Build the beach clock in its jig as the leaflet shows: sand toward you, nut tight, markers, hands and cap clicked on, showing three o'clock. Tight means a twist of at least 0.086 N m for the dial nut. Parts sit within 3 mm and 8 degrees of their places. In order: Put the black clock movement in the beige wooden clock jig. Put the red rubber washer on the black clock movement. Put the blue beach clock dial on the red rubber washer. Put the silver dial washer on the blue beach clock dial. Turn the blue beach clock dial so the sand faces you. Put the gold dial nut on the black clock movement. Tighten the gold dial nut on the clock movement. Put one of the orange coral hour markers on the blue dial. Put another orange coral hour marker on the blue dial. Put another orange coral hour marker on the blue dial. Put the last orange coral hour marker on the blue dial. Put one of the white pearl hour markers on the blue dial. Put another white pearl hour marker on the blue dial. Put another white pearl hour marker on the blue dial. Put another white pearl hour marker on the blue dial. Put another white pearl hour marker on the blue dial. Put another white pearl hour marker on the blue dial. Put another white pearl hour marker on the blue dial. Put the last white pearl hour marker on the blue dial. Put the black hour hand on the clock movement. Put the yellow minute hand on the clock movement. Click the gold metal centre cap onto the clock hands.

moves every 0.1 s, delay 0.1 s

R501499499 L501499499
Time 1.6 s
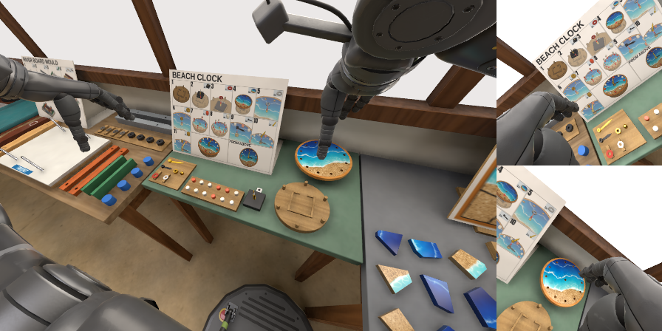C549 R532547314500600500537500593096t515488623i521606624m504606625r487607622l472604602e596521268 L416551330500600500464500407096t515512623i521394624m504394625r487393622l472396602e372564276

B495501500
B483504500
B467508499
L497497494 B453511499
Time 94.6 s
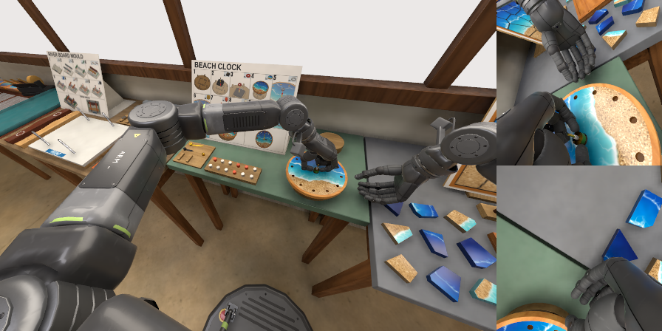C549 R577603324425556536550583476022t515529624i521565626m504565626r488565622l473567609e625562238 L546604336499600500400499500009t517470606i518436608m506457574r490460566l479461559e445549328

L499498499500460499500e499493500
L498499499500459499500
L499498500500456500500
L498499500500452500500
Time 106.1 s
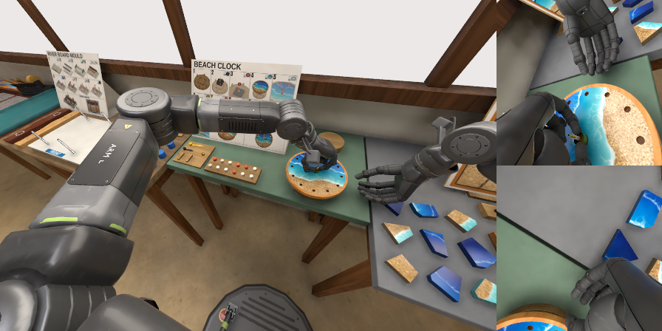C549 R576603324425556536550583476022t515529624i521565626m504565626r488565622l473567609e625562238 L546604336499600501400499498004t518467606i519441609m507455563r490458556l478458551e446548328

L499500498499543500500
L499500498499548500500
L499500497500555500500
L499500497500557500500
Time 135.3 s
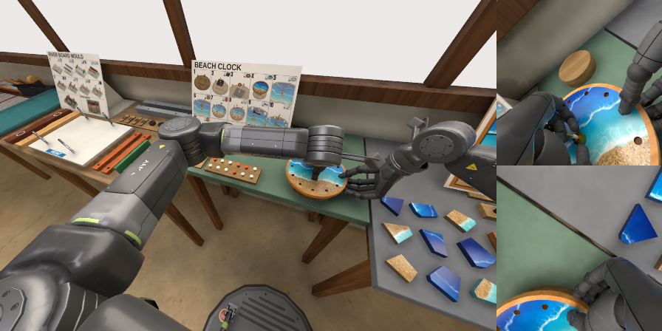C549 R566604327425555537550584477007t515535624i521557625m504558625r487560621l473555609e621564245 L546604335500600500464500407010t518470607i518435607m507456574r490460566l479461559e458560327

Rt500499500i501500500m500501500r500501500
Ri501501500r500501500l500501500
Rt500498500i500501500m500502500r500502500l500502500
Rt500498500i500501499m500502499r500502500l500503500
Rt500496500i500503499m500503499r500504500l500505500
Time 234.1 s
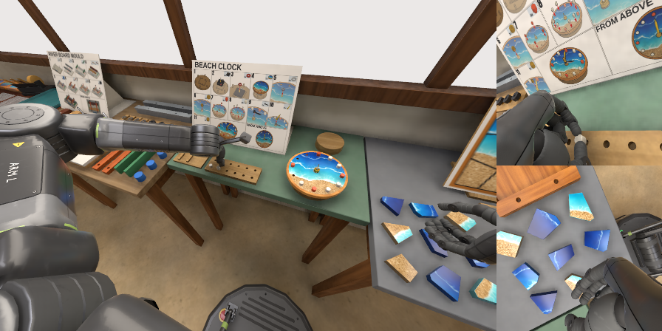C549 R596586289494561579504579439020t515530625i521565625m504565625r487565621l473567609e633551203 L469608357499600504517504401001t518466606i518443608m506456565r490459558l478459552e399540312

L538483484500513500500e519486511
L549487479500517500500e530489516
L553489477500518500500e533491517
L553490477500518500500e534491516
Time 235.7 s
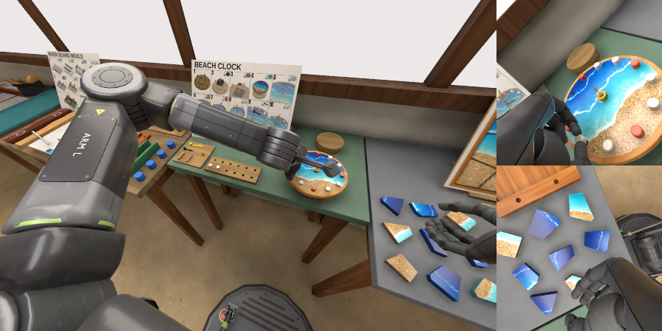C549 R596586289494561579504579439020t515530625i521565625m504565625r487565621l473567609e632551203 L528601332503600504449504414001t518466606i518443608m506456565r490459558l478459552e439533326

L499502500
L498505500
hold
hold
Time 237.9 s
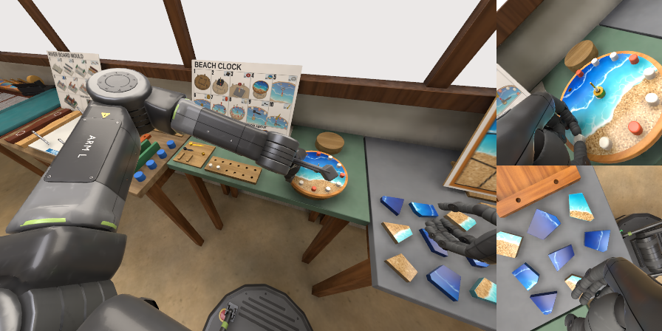C549 R596586289494561579504579439020t515530625i521565625m504565625r487565621l473567609e632551203 L528604333503600504449504414002t517465606i518443608m506455563r490457556l478458551e439535327

Lt500502500
Lt500502500i500498500
Lt500503500i500497500
L499499499
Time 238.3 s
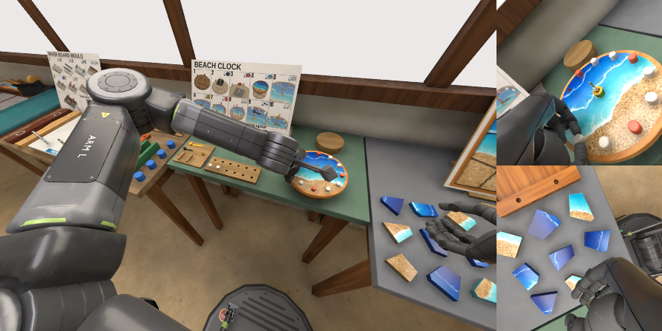C549 R596586289494561579504579439020t515530625i521565625m504565625r487565621l473567609e632551203 L528605333502600504448504414005t517468606i518440608m506455563r490457556l478458551e439535327

hold
L498496499i499498500m500501505r500502504l500502504
L495485501500499500500t500499501m500501506r500501504l500501503
L488474503500497500500m500500506r500502507l501502506e489484495
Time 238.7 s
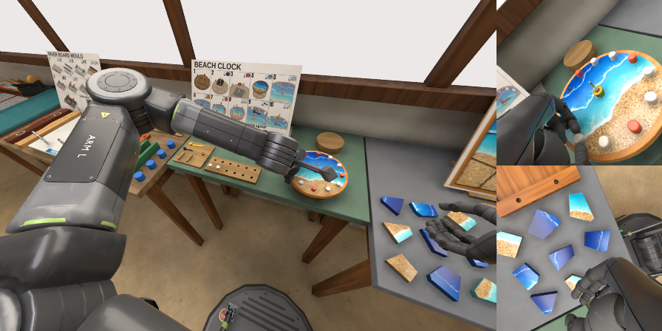C549 R596586289494561579504579439020t515530625i521565625m504565625r487565621l473567609e632551203 L527603333502600504449504414007t517469606i518438608m506456567r490459559l478460554e438534327

L471477507500492499500m500500506l500500503e475486493
L454487511500487499500m500500505r500500504l500500503e462492491
L444499514500485500500m500501504r500500502l500500502e457501490
L443501515500484500500m500500502r500500502
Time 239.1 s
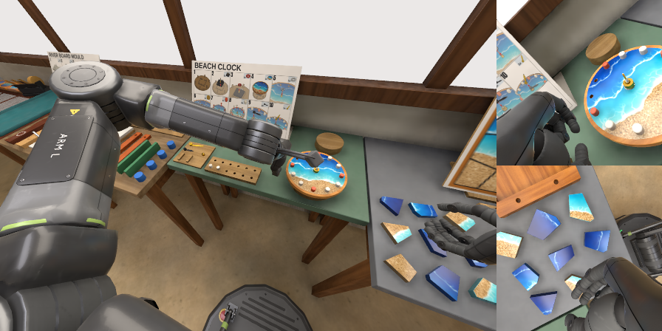C549 R596586289494561579504579439020t515530625i521565625m504565625r487565621l473567609e632551203 L512597337502600505462505408006t517468607i518437608m506456573r490459564l478460558e425531324

L444505514500484501500r500500502
L445504514500484500500l500500501
L444505514500485501500r500500501e456507481
L443506514500485500500e460508478
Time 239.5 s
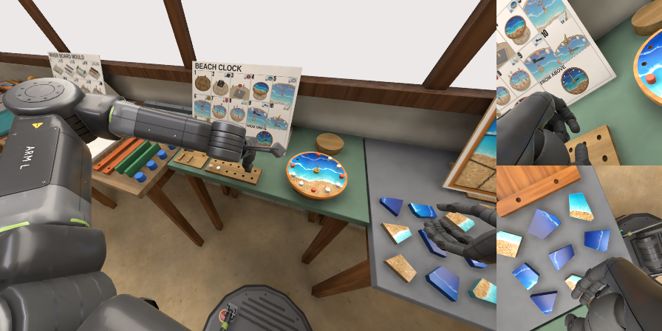C549 R596586289494561579504579439020t515530625i521565625m504565625r487565621l473567609e633551203 L490600343501600505483505402006t517468607i518437608m506456574r490459566l478460559e407535317

L443505515500484500500l501501501e461509476
L445505514500484500500
L456509511500488501500
L470513507500492501500
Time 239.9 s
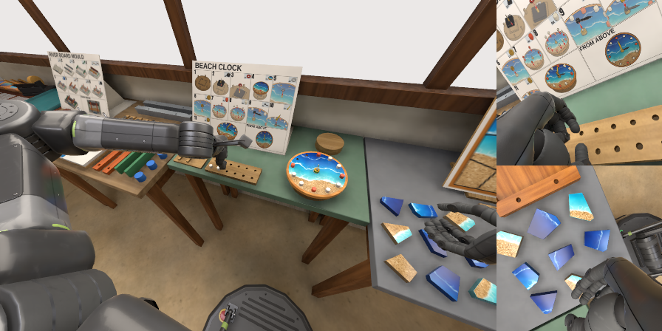C549 R596586289494561579504579439020t515530625i521565625m504565625r487565621l473567609e633551203 L469602348501600505503505400006t517468607i518437608m506456574r490460566l479461560e393539308

L484510504500496501500
hold
hold
hold
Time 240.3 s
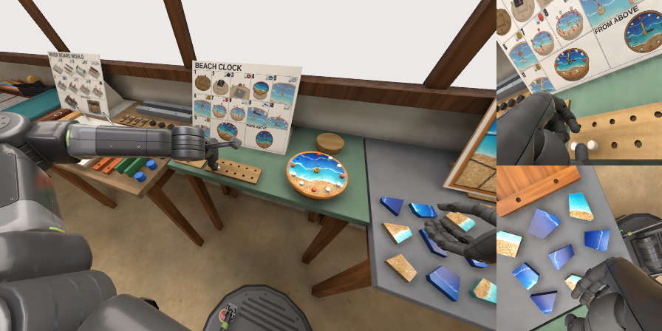C549 R596586289494561579504579439020t515530625i521565625m504565625r487565621l473567609e633551203 L465605350500600504507504400006t517468607i518437608m506456574r490460566l479461560e391541306

hold
L500508499
L500517499
L500520499
L500515499
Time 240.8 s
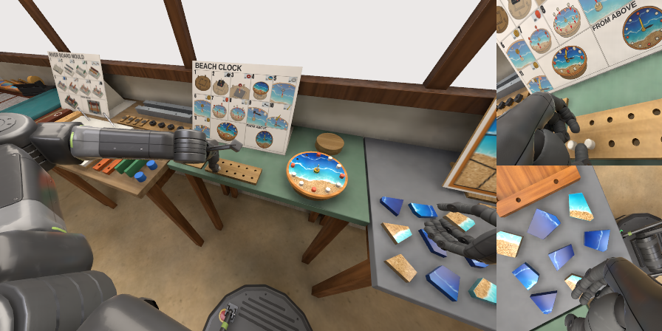C549 R596586289494561579504579439020t515530625i521565625m504565625r487565621l473567609e633551203 L465609350499600504507504400006t517468607i518437608m506456574r490460566l479461560e392543307

L500508499
hold
hold
Lt500498500i500503500
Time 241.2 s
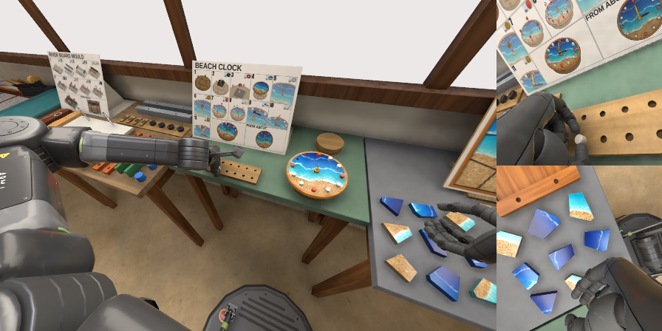C549 R596586289494561579504579439020t515530625i521565625m504565625r487565621l473567609e633551203 L465613349499600504507504400006t517468607i518437608m506456574r490460566l479461560e392543307

Lt500495500i501505500
Li501505500
Li501505500
Lt500502499i500502499
Lt500499498i500503498m500500498r500500498l500499498
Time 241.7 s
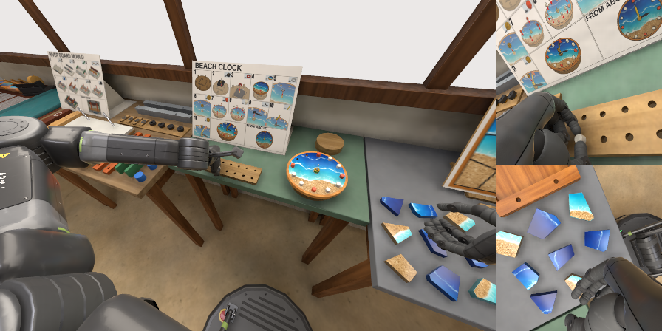C549 R596586289494561579504579439020t515530625i521565625m504565625r487565621l473567609e633551203 L465613349499600505507505400001t517465607i519441609m506456574r490460566l479461560e392543307

Lt501498497m500500497r500500497l501500497
Lt501496498i501503498m500500497
Li501504499m500500497r500500497l501500497
Lm500500497r500500497
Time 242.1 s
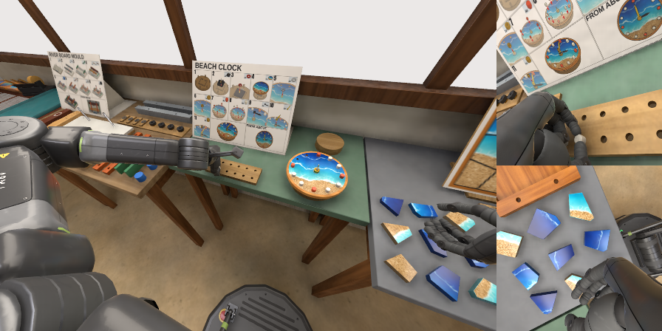C549 R596586289494561579504579439020t515530625i521565625m504565625r487565621l473567609e633551203 L465613349499600505507505400001t518466606i519442607m507456571r490460563l479461557e392543307

Lm500500497l500500498
Lm500500497r500500497l500500498
Li500503498m500500497
hold
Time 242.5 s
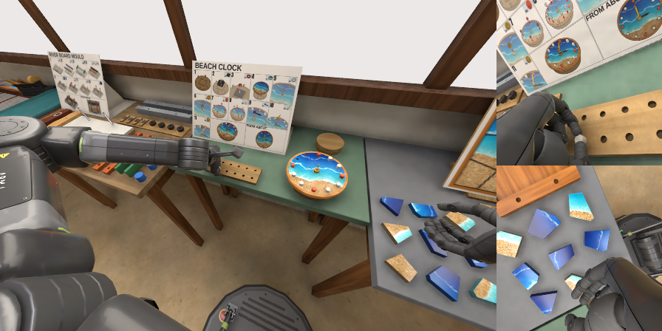C549 R596586289494561579504579439020t515530625i521565625m504565625r487565621l473567609e633551203 L465613349499600504507505400001t518466606i519443608m507456567r490460560l479461554e392543307

Lm500499498r500499498l500499499
hold
hold
L500497500t500496499r499499499l500499499
L500494500
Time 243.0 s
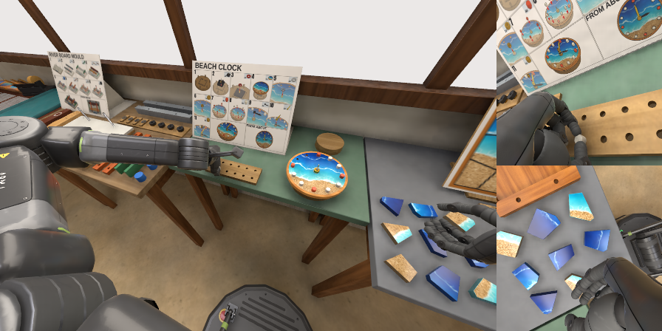C549 R596586289494561579504579439020t515530625i521565625m504565625r487565621l473567609e633551203 L465613349499600504507504400002t518466606i518443608m507455565r490459558l479460553e392543307

L500491499
L501487499e499493499
L504482499e502490501
L516480500
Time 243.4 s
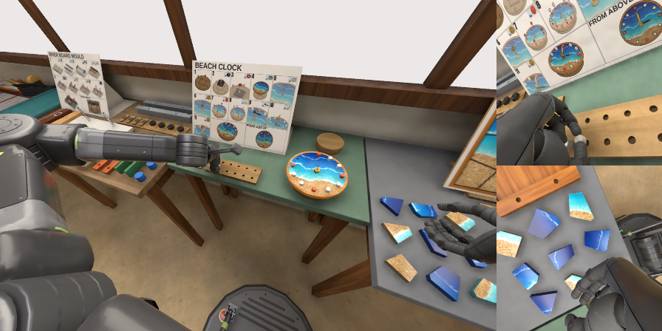C549 R596586289494561579504579439020t515530625i521565625m504565625r487565621l473567609e633551203 L466607349500600505507505400002t517466606i518442608m507455565r490458557l478459552e392541307

L534484499500499500500
L548487500
L554490499e554487531
L554490499e554487526
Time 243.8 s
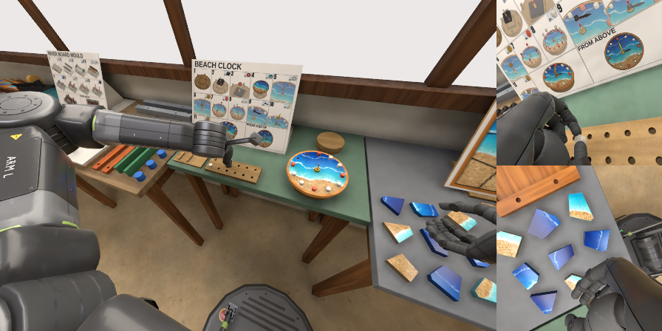C549 R596585289494561579504579439020t515530625i521565625m504565625r487565621l473567609e633551203 L482602349499600505508505400002t517466606i518442608m507455565r490458557l478459552e407536317

L554490499e556489522
L553490499e554490517
L553490500
L553490500
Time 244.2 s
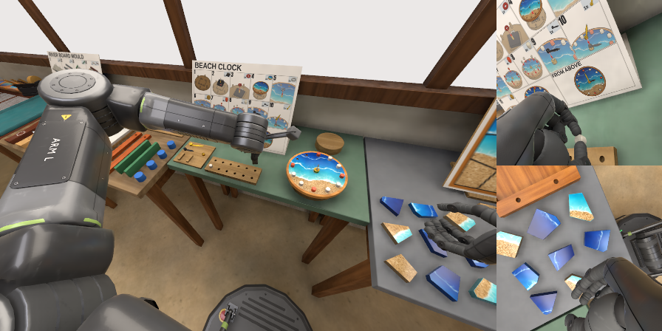C549 R596586289494561579504579439020t515530625i521565625m504565625r487565621l473567609e633551203 L504599350499600505508505400002t517466606i518442608m507455565r490458557l478459552e429532325

L553494499500499499500
L554495499e555500504
L552498499e554499500
L545504500
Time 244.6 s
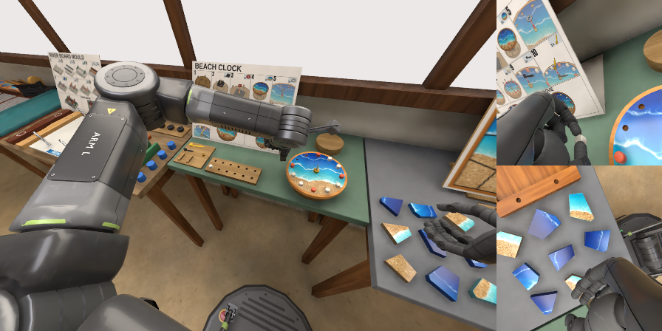C549 R596586289494561579504579439020t515530625i521565625m504565625r487565621l473567609e632551203 L525597349500600504509504400002t517466606i518442608m507455565r490458557l478459552e450532327

L530511500
L515514499
L504507500
hold
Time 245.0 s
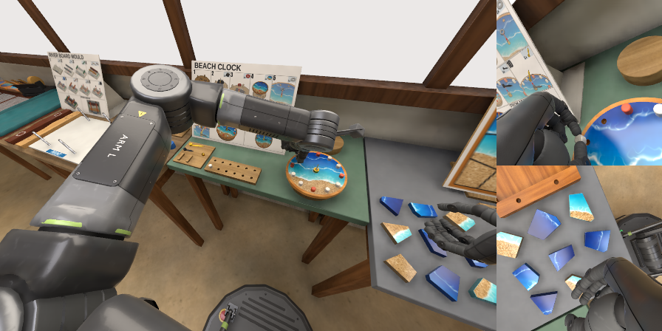C549 R596586289494561579504579439020t515530625i521565625m504565625r487565621l473567609e632551203 L534602350500600504509504400002t517466606i518442608m507455565r490458557l478459552e459535326

hold
hold
L499502500
L499504500
L498504500
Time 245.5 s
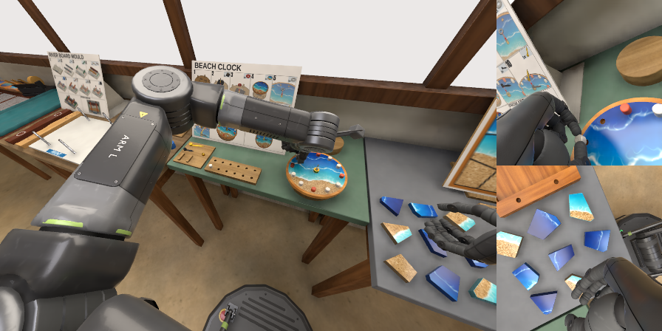C549 R596586289494561579504579439020t515530625i521565625m504565625r487565621l473567609e632551203 L534602350500600504509504400002t517465606i518442608m507455565r490458557l478459552e459536327

hold
hold
hold
Lt502492496i502508496m500501501r500499501l501500501
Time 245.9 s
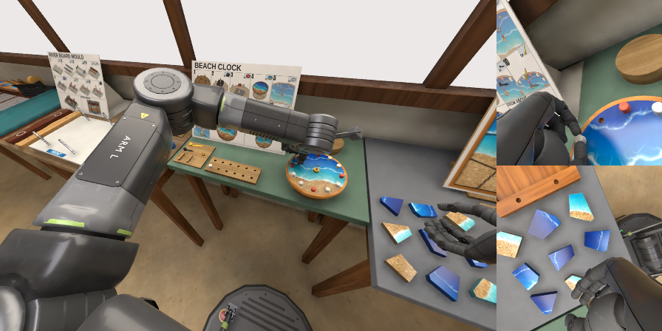C549 R596586289494561579504579439020t515530625i521565625m504565625r487565621l473567609e632551203 L534603350500600505509504400002t517465606i518442608m507455565r490458557l478459552e459536327

Lt503486492i503513492
Lt503482489i504517489m500500499r500499500l501500500
Lr500499498l500500499
L499501499t502481489m500499498l500500498
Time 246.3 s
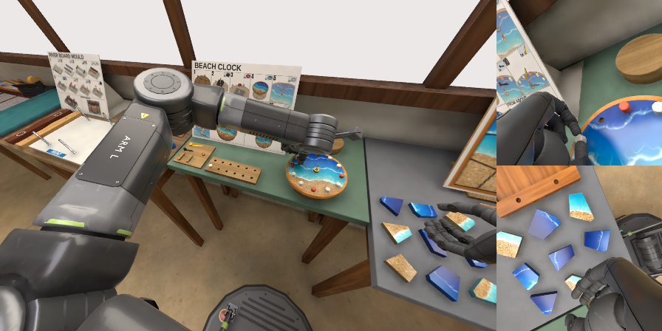C549 R596586289494561579504579439020t515530625i521565625m504565625r487565621l473567609e632551203 L534603350500600504509504400001t518465606i518443608m507456565r490458558l479459553e459536327

L499503499
L499505500
L499507500
L499508500
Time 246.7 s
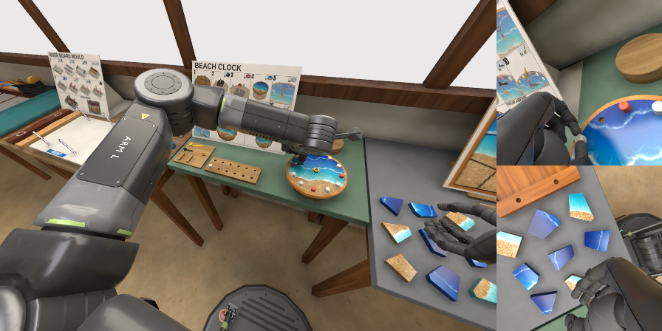C549 R596586289494561579504579439020t515530625i521565625m504565625r487565621l473567609e632551203 L534604350500600505509505400002t518465606i518443608m507455563r490457556l478459551e459537327

L499508500
L499506500
L499506499
hold
hold
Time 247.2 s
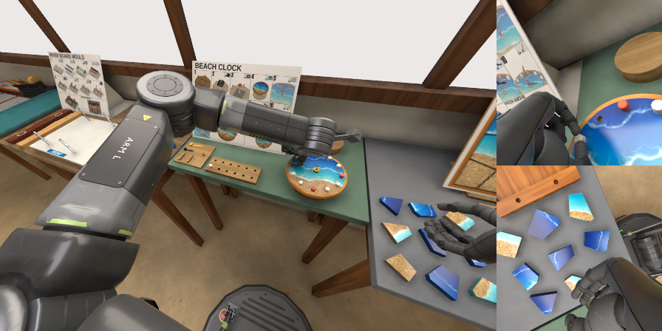C549 R596586289494561579504579439020t515530625i521565625m504565625r487565621l473567609e633551204 L534605350501600505509505401002t518465606i518442607m507455563r490457556l478459551e459537327

L499503499
L499500499t502486493i503513493
Lt500495498i501505498
Lt500501500i500499500
Lt500502500
Lt500503501i500498500
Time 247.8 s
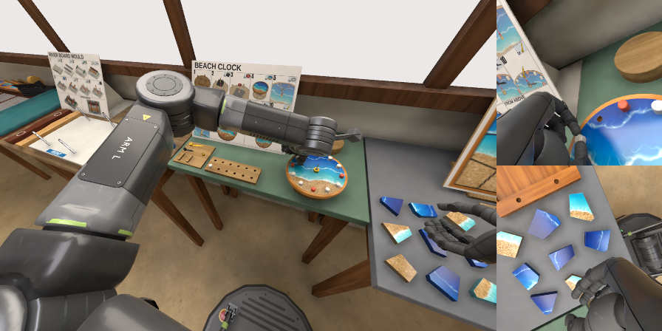C549 R596586289494561579504579439020t515530625i521565625m504565625r487565621l473567609e632551203 L534605350500600505509505400002t518466606i518442608m507455563r490457556l478459551e459537327

Li500498500
Lt500502500
Lt500500499
L498496500t500500499
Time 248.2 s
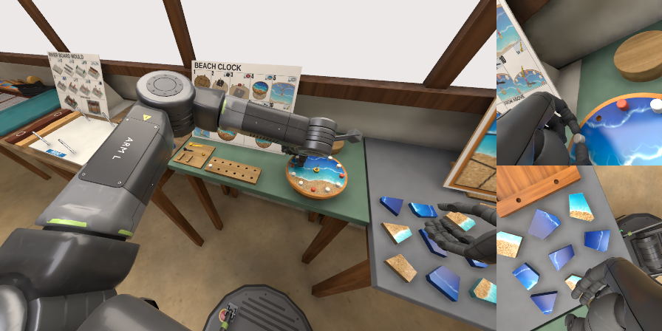C549 R596586289494561579504579439020t515530625i521565625m504565625r487565621l473567609e632551203 L534605350500600504509504400006t518469606i518440608m507455563r490457556l478459551e459537327

L495485500i500498500m500501504r500501504l501502502
L488474500m500500506l500502505e488484499
L470476500500500500500m500500506r500503505l500502505e472484500
L453488501m500500506r500502504e455490501
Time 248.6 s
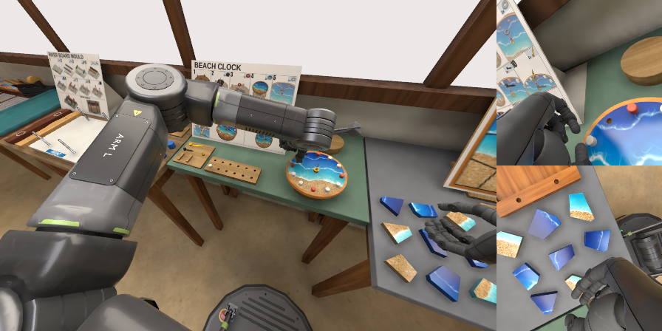C549 R596586289494561579504579439020t515530625i521565625m504565625r487565621l473567609e632551203 L529598350500600505509505400007t518468606i518438608m507455569r490459561l478461555e453532326

L442497502t500500501m500501505r500502504e447495499
L441501502r500500502l501500502
L441502502r500500502
L442504501r500500502l501500502
